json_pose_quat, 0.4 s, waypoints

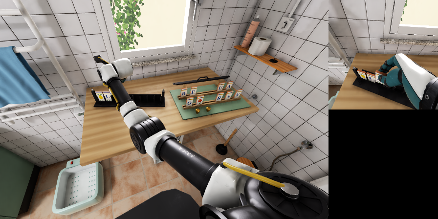R 759 -56 145, 23 48 -85, 90 -43 1, 2, tips 15 38 124, 23 55 125, 6 54 126, -10 42 56, -22 42 51. Base. Camera 91 -39 570, 62 -33 -72, -45 -89 2
{"arm": {"position": [0.759, -0.056, 0.145], "rotation": [0.144, -0.812, -0.514, -0.235], "gripper": 0.002, "thumb": [0.015, 0.038, 0.124], "index": [0.023, 0.055, 0.125], "middle": [0.006, 0.054, 0.126], "ring": [-0.010, 0.042, 0.056], "little": [-0.022, 0.042, 0.051]}, "base": [0.000, 0.000, 0.000]}

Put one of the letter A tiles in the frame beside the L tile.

{"arm": {"position": [0.765, -0.055, 0.138], "rotation": [0.120, -0.814, -0.518, -0.236], "gripper": 0.000, "thumb": [0.017, 0.051, 0.120], "index": [0.022, 0.048, 0.123], "middle": [0.006, 0.047, 0.122], "little": [-0.021, 0.041, 0.052]}}
